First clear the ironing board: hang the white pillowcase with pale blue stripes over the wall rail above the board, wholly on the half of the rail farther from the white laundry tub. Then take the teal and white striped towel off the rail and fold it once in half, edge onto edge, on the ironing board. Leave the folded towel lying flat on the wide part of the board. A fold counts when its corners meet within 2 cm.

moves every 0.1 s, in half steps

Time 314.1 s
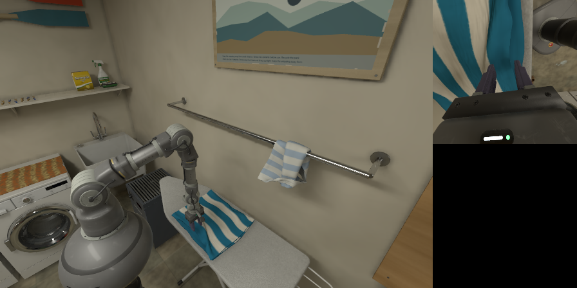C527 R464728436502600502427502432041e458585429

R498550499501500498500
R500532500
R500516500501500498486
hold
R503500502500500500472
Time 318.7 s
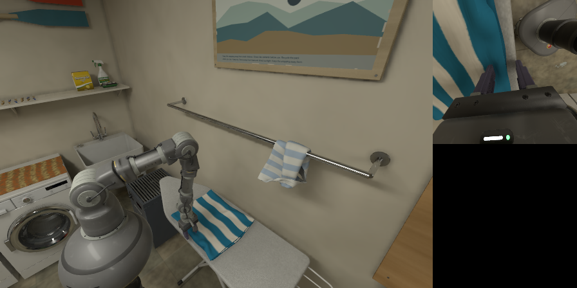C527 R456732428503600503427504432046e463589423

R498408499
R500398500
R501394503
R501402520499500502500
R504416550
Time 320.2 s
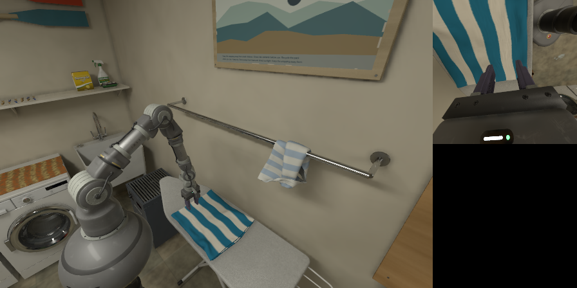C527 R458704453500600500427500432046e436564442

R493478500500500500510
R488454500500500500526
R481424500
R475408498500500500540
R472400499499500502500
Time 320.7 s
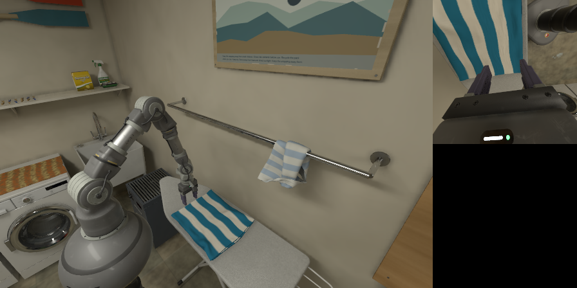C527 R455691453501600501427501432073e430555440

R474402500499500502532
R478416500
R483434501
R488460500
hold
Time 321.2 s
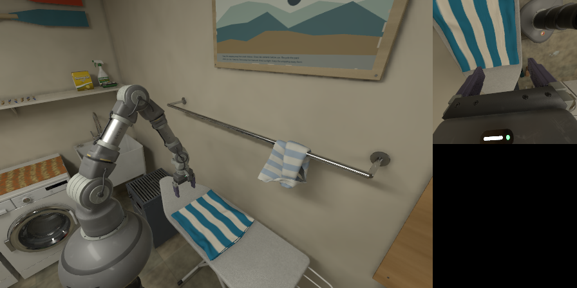C527 R451677453500600500427500432094e418543435

hold
hold
hold
hold
hold
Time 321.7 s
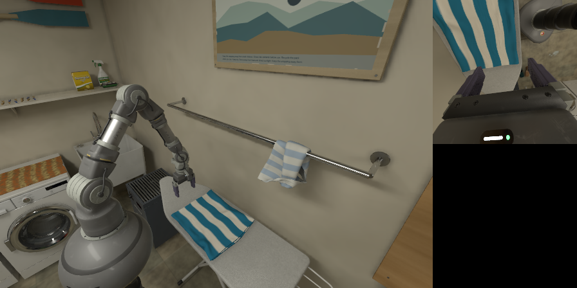C527 R451676453500600500427500432094e417542435

hold
hold
hold
hold
hold
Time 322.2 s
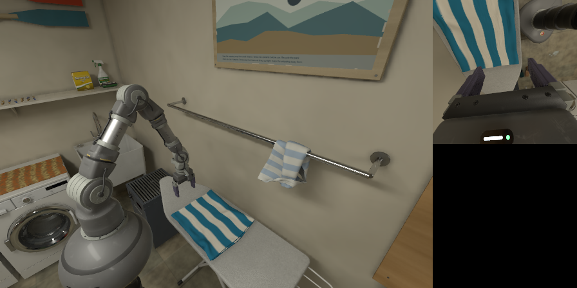C527 R451677453500600500427500432094e417542435

done
